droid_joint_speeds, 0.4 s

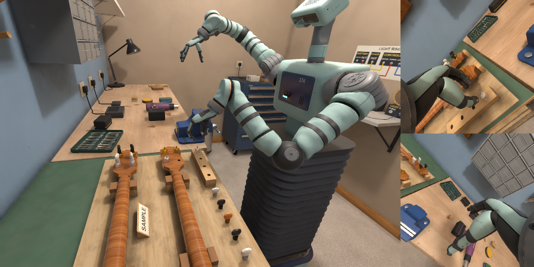R joints 149 93 -123 112 -103 77 -159, 465 -314 358, 0 0 -100, 100 0 0, 81, tips 13 -10 103, 18 89 104, 3 90 105. L joints 52 15 -32 104 63 -133 98, 514 41 111, 0 0 -100, -100 -1 0, 27, tips 12 -20 104, 20 -59 105, 5 -59 105. Torso joints 280. Base. Camera 697 663 423, -26 -87 -42, -96 27 6

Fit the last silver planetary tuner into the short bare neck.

[0.00, 0.00, 0.00, 0.00, 0.00, 0.00, 0.00, 0.00, 0.000, 0.000, 0.000, 0.000, 0.000, 0.000, 0.000, 0.000, 0.000, -0.07, 0.04, -0.11, -0.06, -0.19, 0.27, -0.10, 0.66, 0.000, 0.000, 0.000, 0.000, 0.000, 0.000, 0.000, 0.000, 0.000, 0.000, 0.000, 0.000, 0.000]
